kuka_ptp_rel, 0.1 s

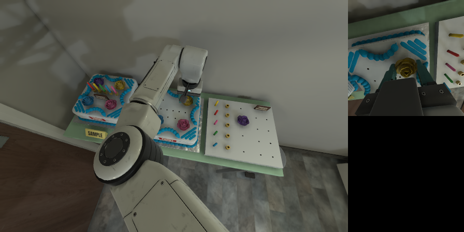R joints -63 67 87 73 -68 -86 -10, 837 199 78, 0 0 -100, 0 -100 0, 55. Torso joints 505. Base. Head 10 64. Camera 503 206 579, 43 8 -90, 17 -99 0

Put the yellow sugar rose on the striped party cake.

PTP_REL {A1 0.08, A2 -0.32, A3 0.09, A4 -0.37, A5 0.25, A6 0.32, A7 0.20}
GRIP(53.9)
